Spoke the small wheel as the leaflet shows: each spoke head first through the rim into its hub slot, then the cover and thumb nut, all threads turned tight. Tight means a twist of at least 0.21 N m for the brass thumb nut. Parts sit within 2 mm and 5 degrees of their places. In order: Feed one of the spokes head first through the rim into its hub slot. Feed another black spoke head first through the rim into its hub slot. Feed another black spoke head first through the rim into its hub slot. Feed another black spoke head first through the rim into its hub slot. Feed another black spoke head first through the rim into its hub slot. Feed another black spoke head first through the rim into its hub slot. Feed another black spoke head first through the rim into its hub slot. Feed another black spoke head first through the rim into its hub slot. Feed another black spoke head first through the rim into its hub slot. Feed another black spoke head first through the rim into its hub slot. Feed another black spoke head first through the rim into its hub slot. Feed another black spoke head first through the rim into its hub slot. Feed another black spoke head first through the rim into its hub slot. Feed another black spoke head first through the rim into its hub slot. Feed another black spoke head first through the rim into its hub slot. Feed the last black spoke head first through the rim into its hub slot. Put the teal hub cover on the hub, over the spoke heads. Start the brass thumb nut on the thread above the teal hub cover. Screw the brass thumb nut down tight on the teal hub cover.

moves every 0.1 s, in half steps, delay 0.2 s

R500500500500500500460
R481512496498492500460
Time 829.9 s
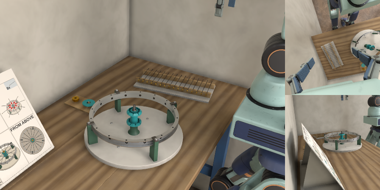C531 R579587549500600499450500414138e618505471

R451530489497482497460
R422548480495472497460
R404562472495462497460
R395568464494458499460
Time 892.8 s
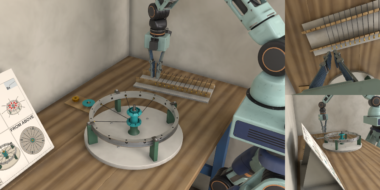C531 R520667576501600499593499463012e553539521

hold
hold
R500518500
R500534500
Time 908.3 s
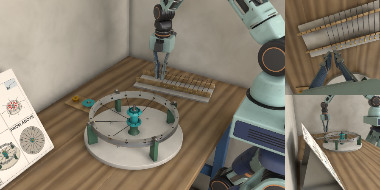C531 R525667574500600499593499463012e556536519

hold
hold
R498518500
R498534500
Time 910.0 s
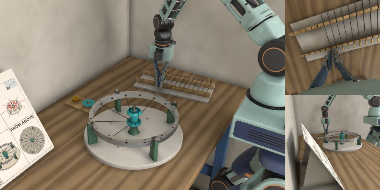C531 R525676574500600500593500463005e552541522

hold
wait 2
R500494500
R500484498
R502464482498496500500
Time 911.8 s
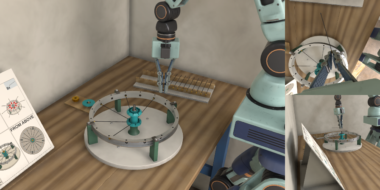C531 R524649509502599489600498498005e571512487

R488486366492482500500
R485488369492480500500
R481488368491478502500
R476488369489478502500
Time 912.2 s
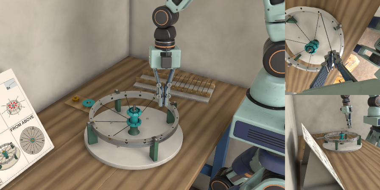C531 R522646484504599485599498511005e574510481

R476490369489480502500
R476492369491482504500
R478494370491484504500
R487498368490490500500e473510467
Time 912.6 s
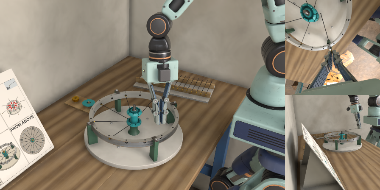C531 R518643455506598480596500527005e573510475

R495504370488498497500
R504520394489508495500
R509532426491512494500
R504534464493510496500
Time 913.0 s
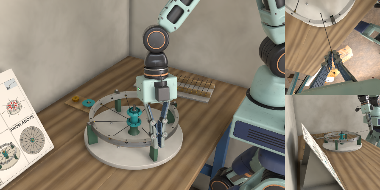C531 R516645425508596474595501531005e566513466

R499528494496506499500
R499514506
hold
R500502502
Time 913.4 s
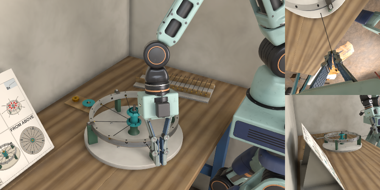C531 R517650420508595470597500526005e561515465

hold
hold
hold
R498502508
R495504513
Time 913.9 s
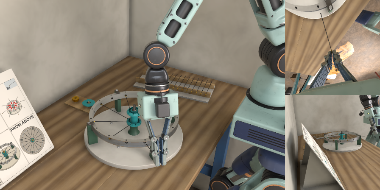C531 R517651421508595470597500526005e560516466

R494504517
R496506519
R496506519
R496506516
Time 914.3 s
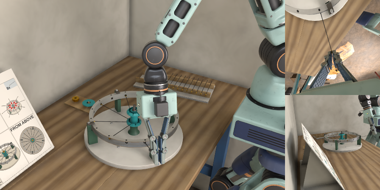C531 R516651423508595470597500526005e559516467

hold
R500500502
hold
hold
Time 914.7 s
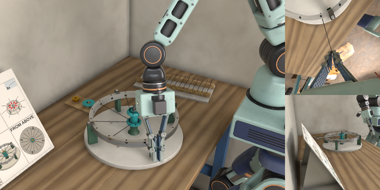C531 R515652426508595470597500526005e559516468

R493500521494500499500
R488500544484500496500
R483504564477500493500
R482510572475500492500e468528571
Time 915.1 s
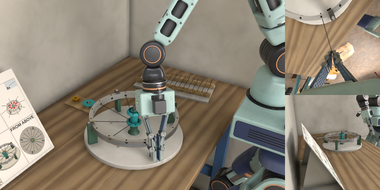C531 R514652429509594467597500526005e558517473

R481518574475500494500
R482524570477500495500
R487524558481500496500
R491520539486500497500
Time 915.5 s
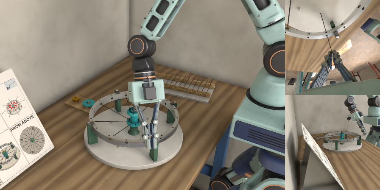C531 R511655444514586450597500526005e550525490

R496512518494500499500
hold
hold
hold
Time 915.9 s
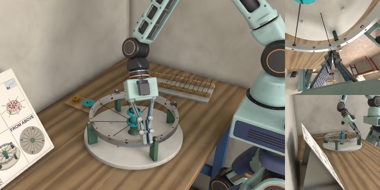C531 R509658452516580442596500526005e547530496

R500500500498500500510
R500500500498500500507
hold
hold
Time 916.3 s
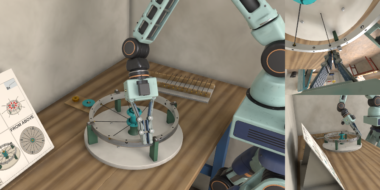C531 R509658452516580442596500526005e547530496

R497492512
R493480529
R490486545498500498500
R486506552
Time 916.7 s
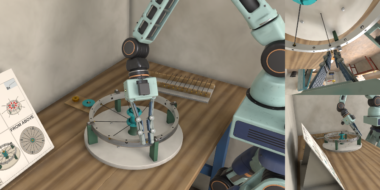C531 R508657453516580442596500526013e548529497

R487530548498500500500
R489542539498500500500
R493548521498502500500
R500548498498502500500
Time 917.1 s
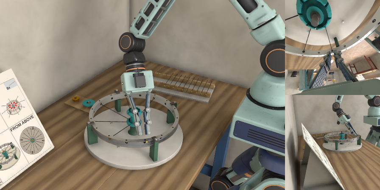C531 R506660464516579441596500526013e545535503

R505534487
R502516492
hold
hold
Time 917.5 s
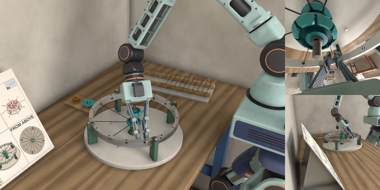C531 R506668464516578440597499526013e541540506

hold
R502500500500500500487
hold
R500500500
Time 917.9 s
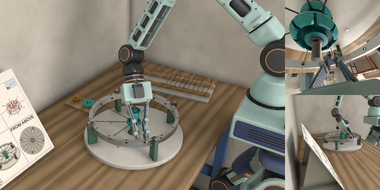C531 R505669464516578440597500525013e541540506

hold
hold
hold
hold
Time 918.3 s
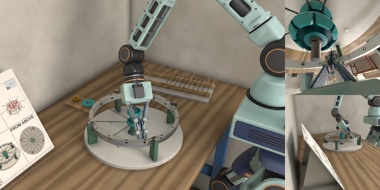C531 R506669464516578440597500526000e541540506

hold
R500498500504500501500
R500496502512500503500
R500494502519500504500
R499492504527500506500
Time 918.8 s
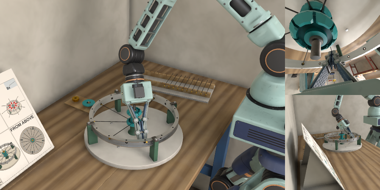C531 R506668464515581443597500525000e542538504

R500490502531498507500e516454428
R500490502535498508500
R500490502535500508500
R500490502535500508500
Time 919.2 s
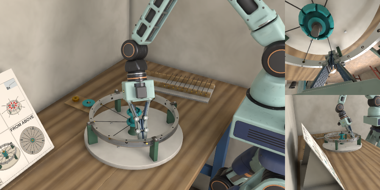C531 R505666465511592463597499526000e546528490

R500490500533500508500
R498490502529500509500
R496494509519500506500
R496498516510500502500
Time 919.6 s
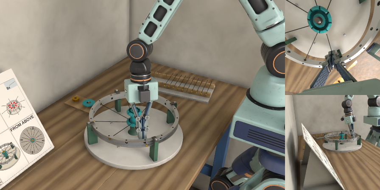C531 R505664465505599484597499525000e550523477

R496500518504500499500
R494502517
R496504518498500500500
R496504516494500499500
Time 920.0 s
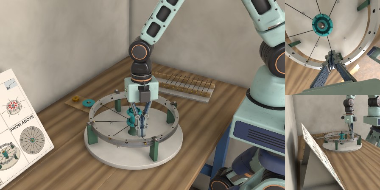C531 R504664469503600491597499525000e551522472

R498506510490500498500
R499508506488500497500
hold
hold
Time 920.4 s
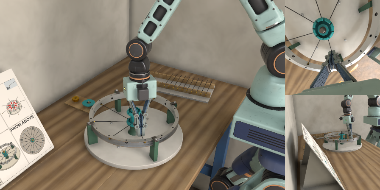C531 R504665470505599484597499526000e549524478

R499502506500500500500
hold
hold
R499500506502500500510
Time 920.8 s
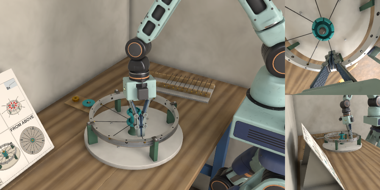C531 R504665470505598483597499526000e549524479

R499500506502500500506
hold
hold
R500498500
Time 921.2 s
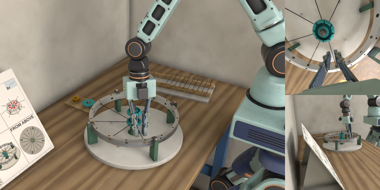C531 R504665471505599484597499526012e549524479

R500484502
R499464504
R499430504508500502500
R499406504518500504500
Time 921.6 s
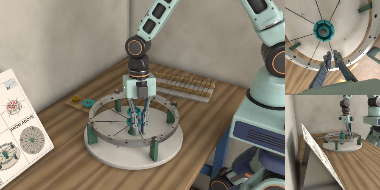C531 R504662471505599484597499526012e551522479

R500410498521500505500
R501432496521500505500
R501464496514500503500
R500490498
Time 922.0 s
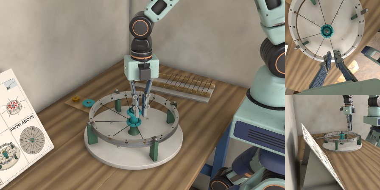C531 R504643472501600498597500525012e566513471

hold
hold
R500500498 B499500500
B491501500
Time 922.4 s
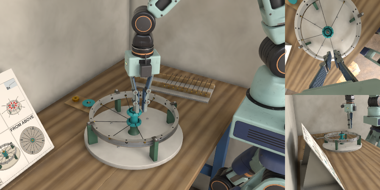C531 R504642471500600500597500525012e567512470

B479502500
B472503500
B477503500
hold
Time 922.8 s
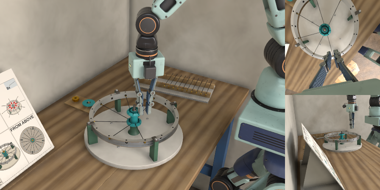C531 R510642467501600500597499525012e573512466

hold
hold
hold
hold
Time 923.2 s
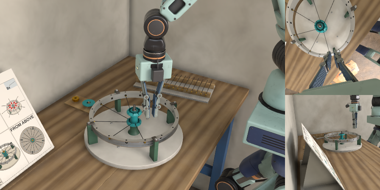C531 R512642465501600500597499525012e576512464

hold
R506506536500506500500
R513512577500512500500
R518516609500518500500
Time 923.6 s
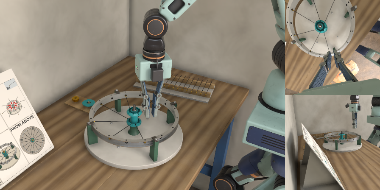C531 R512642468501600500597499524012e575512465

R520518619500522500500
R524520629500522500500
R523520632500522500500
R522520628502522500500
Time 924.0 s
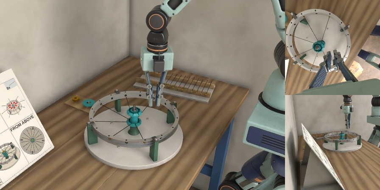C531 R516646494501600499600499509012e574513474

R522520628502522500500e479520547
R522520628502522500500
R521520632502522500500
R524522631502522500500
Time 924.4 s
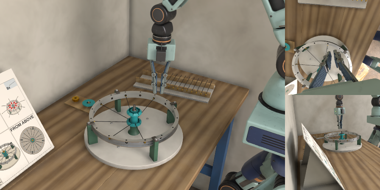C531 R521650518501600499600499494012e570516482

R523524626502522500500
R521526626502522500500
R522530628502522498500e479550565
R519536613502518500500e480554561
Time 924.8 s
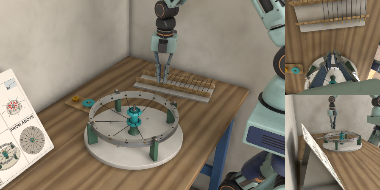C531 R526656551501600499597499475012e565526501

R516544594502516500500
R509544559
R503536523502504500500
R499518504
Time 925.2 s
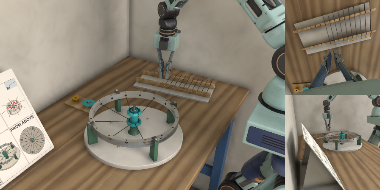C531 R530664570501600499593498464012e562536512

hold
hold
R498500498
hold
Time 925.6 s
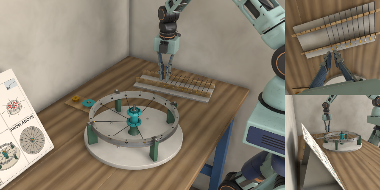C531 R530667572501600499593499463012e561540515

hold
R500518502
R500536502
R500536500
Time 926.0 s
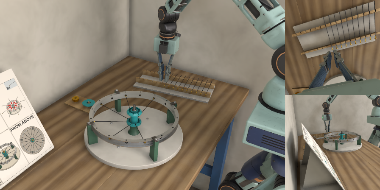C531 R529669572501600500593499463012e561540515

R500526500
R500520498
R500516498
R500508500
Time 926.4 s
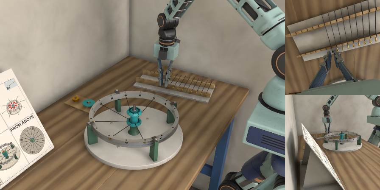C531 R530675572501600499593499463012e559544518

R502504500
hold
R500500498
hold
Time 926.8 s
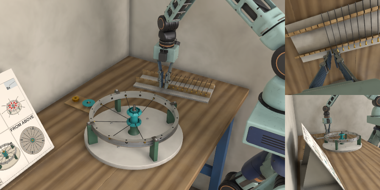C531 R530677572501600500593499463012e559545518

hold
R500500500500500500488
hold
hold
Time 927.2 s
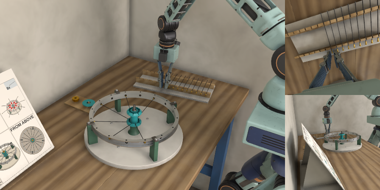C531 R530676572501600500593499463010e559545518

hold
hold
hold
hold
